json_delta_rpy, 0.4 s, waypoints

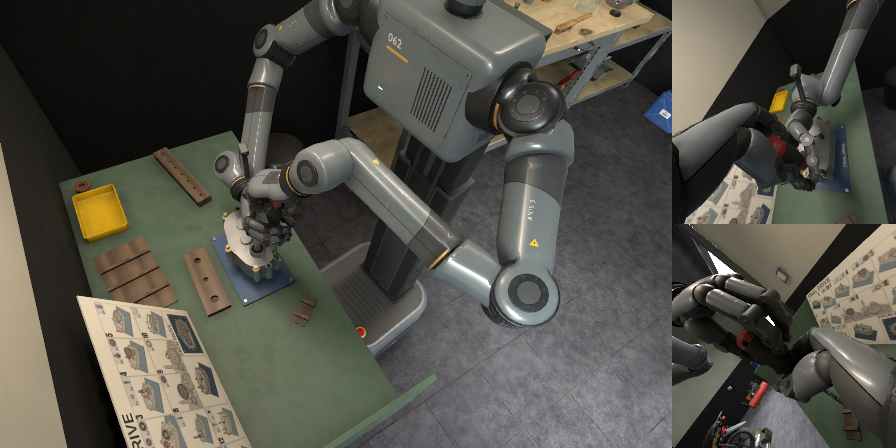R 418 -5 1089, -49 87 1, 87 49 -1, 4, tips 17 37 123, 24 57 124, 6 57 125, -14 57 121. L 433 -30 1138, -1 1 -100, -45 89 1, 37, tips 17 -21 123, 26 -74 124, 6 -74 124, -13 -40 65. Base. Camera 698 392 1807, -42 -39 -82, -77 63 10

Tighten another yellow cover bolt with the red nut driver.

{"right": {"position": {"x": 0.8, "y": -1.1, "z": -0.4}, "rotation": {"roll": 0.1, "pitch": 0.1, "yaw": 0.0}, "thumb": {"thumb_x": 0.1, "thumb_y": 0.1, "thumb_z": 0.4}, "index": {"index_x": 0.0, "index_y": 0.1, "index_z": 0.0}, "middle": {"middle_x": 0.0, "middle_y": 0.3, "middle_z": -0.2}, "ring": {"ring_x": -0.4, "ring_y": 0.2, "ring_z": 0.0}}, "left": {"position": {"x": 0.7, "y": -2.4, "z": 0.1}, "rotation": {"roll": -0.5, "pitch": -0.5, "yaw": 46.6}, "grip": 0.15, "thumb": {"thumb_x": 0.0, "thumb_y": -4.3, "thumb_z": 0.1}, "index": {"index_x": -0.5, "index_y": 3.8, "index_z": 0.2}, "middle": {"middle_x": 0.0, "middle_y": 7.4, "middle_z": 0.1}, "ring": {"ring_x": -0.1, "ring_y": -0.2, "ring_z": 1.9}}}
